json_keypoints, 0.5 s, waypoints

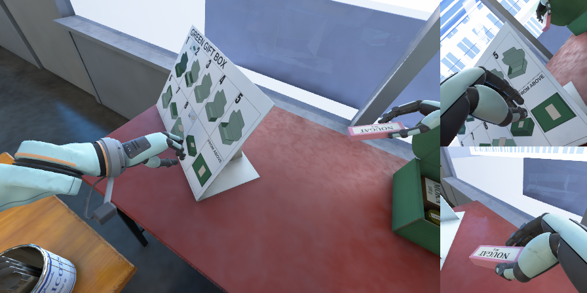R 370 -507 1006, 28 66 -70, 92 -40 -2, 26, tips 12 17 104, 18 56 105, 3 56 105. L 462 -55 936, 19 -51 -84, -29 79 -54, 4, tips 13 -31 105, 18 -48 105, 3 -48 105. Base. Head -20 35. Camera 201 -32 1266, 61 -28 -74, -33 -94 8
{"right": {"points": [336.9, -586.5, 1089.5, 348.9, -497.8, 1006.3, 391.1, -516.3, 1005.5], "thumb": [12.0, 17.3, 104.3], "index": [17.5, 56.0, 105.4], "middle": [3.0, 55.9, 105.4]}, "left": {"points": [439.8, 6.2, 1037.0, 458.5, -45.7, 929.7, 465.6, -64.7, 942.9], "thumb": [12.7, -31.0, 104.5], "index": [17.8, -47.9, 104.9], "middle": [3.3, -47.6, 104.8]}, "base": [0.0, 0.0, 0.000], "head": [-0.348, 0.611]}

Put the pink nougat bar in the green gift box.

{"right": {"points": [337.2, -586.5, 1089.8, 356.3, -500.9, 1006.6, 384.5, -513.2, 1006.1], "thumb": [13.1, 24.5, 103.2], "index": [17.4, 51.9, 104.3], "middle": [3.3, 53.6, 104.9]}, "left": {"points": [432.2, -32.5, 1012.7, 450.8, -89.0, 907.8, 457.1, -107.9, 921.8], "thumb": [12.6, -30.7, 104.7], "index": [17.8, -47.5, 105.6], "middle": [3.3, -47.6, 104.5]}, "base": [0.0, 0.1, 0.000]}
